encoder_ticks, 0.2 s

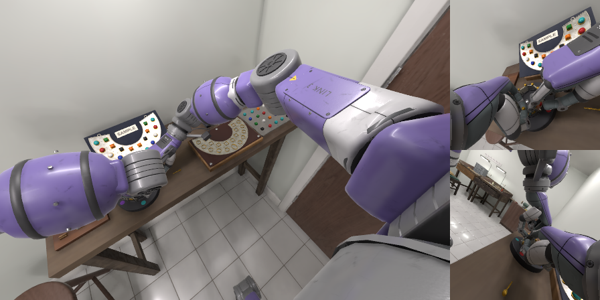R joints 104 26 -119 62 -9 57 66, 493 -26 22, -11 37 -92, -24 89 39, 0, tips 32 78 94, 29 110 121, 5 40 64, -10 38 59. L joints 103 18 -108 108 45 -100 134, 459 42 39, 0 1 -100, -79 -62 -1, 0, tips 17 -38 106, 19 -50 108, 6 -45 63, -10 -43 56. Torso joints 434. Base. Head -34 52. Camera 147 -42 510, 52 -34 -78, -56 -83 0
3228,2342,695,2751,1942,2696,2800,0,32,78,94,29,110,121,5,40,64,-10,38,59,3225,2253,819,3273,2559,916,3574,0,17,-38,106,19,-50,108,6,-45,63,-10,-43,56,434,0,0,2048,1663,2637

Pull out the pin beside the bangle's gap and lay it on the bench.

3231,2335,678,2755,1924,2671,2807,0,32,78,94,26,86,126,5,40,63,-9,37,59,3231,2256,825,3279,2565,911,3570,0,19,-53,96,22,-36,97,6,-45,63,-10,-43,56,433,0,0,2048,1664,2637
